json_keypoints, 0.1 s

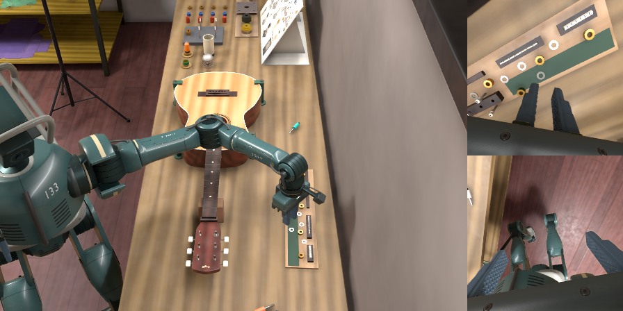R 324 -140 1132, 0 0 -100, 0 -100 0, 110. L 360 642 868, 0 1 -100, 29 -96 -1, 20. Base. Camera 1218 14 2132, -64 34 -69, 48 88 -2
{"right": {"points": [323.5, -139.8, 1251.8, 323.6, -74.6, 1131.9, 323.6, -204.6, 1131.6]}, "left": {"points": [360.7, 641.0, 987.5, 365.9, 622.7, 867.3, 354.4, 661.1, 867.7]}, "base": [0.0, 0.0, 0.000]}

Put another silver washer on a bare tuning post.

{"right": {"points": [323.6, -139.8, 1251.7, 323.7, -74.6, 1131.8, 323.6, -204.6, 1131.6]}, "left": {"points": [362.4, 649.2, 979.3, 367.8, 631.7, 859.0, 356.4, 670.1, 859.6]}}
